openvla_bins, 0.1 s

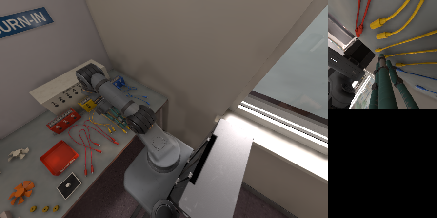R -262 103 769, 63 74 23, -50 15 85, 24. Base. Camera 723, 0 -58 -82

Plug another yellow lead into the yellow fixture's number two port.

130 131 130 127 130 126 49 128 128 128
